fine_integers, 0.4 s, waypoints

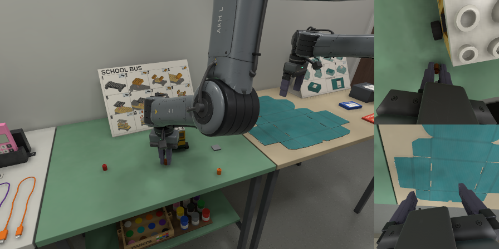R 170 -290 965, 0 0 -100, 0 -100 0, 94. L 272 286 800, 0 1 -100, -71 -71 0, 14. Base. Camera -282 600 1332, 69 -51 -51, -60 -80 0
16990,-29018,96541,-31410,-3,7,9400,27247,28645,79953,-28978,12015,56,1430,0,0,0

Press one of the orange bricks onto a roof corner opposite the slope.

16989,-29019,96541,-31411,-3,8,9400,28243,27579,89324,-30851,5841,-4,742,1,-3,0
